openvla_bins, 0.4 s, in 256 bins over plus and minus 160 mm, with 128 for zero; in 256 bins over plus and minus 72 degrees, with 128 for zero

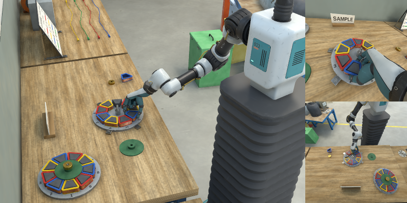R -98 59 1783, -17 96 21, -91 -23 35, 31, tips 15 14 124, 16 77 126, 6 45 63, -10 43 56, -22 42 51. Base. Camera 1093, 0 -82 -57

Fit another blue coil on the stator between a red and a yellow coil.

128 130 130 128 128 128 43 128 128 128 128 128 128 128 128 128 128 128 128 128 128 128 128 128 128
